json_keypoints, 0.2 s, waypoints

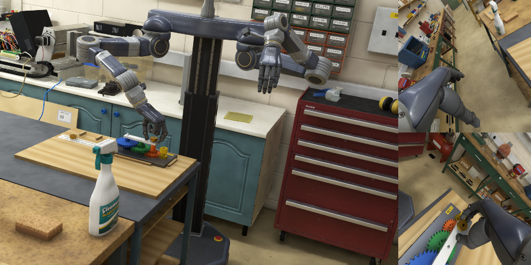R 457 -98 101, 0 -1 -100, 6 100 -1, 33, tips 15 23 125, 24 71 126, 7 71 125, -10 40 66, -22 39 59. L 447 276 360, 0 0 -100, -100 0 0, 96, tips 15 12 123, 21 -106 124, 4 -106 125, -13 -107 122, -28 -104 102. Base. Camera 2034 262 724, -93 -11 -34, -16 98 11
{"right": {"points": [456.8, -97.4, 220.6, 455.7, -124.8, 100.8, 459.0, -71.4, 100.5], "thumb": [14.6, 22.5, 124.8], "index": [24.2, 70.9, 125.5], "middle": [6.6, 71.2, 125.3], "ring": [-9.8, 40.4, 65.6], "little": [-21.7, 39.4, 59.2]}, "left": {"points": [447.4, 276.2, 480.1, 389.2, 276.3, 360.2, 505.2, 276.2, 360.0], "thumb": [15.1, 12.0, 123.1], "index": [21.1, -105.7, 124.2], "middle": [4.0, -106.2, 125.3], "ring": [-12.5, -106.9, 121.5], "little": [-28.1, -104.4, 102.2]}, "base": [0.0, 0.0, 0.000]}

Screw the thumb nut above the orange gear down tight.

{"right": {"points": [456.1, -97.0, 220.7, 467.0, -122.3, 100.8, 446.5, -72.4, 100.5], "thumb": [14.5, 22.6, 124.8], "ring": [-9.8, 40.4, 65.3], "little": [-21.5, 39.4, 59.3]}, "left": {"points": [447.6, 277.0, 480.2, 389.5, 277.0, 360.2, 505.5, 277.0, 360.1]}}
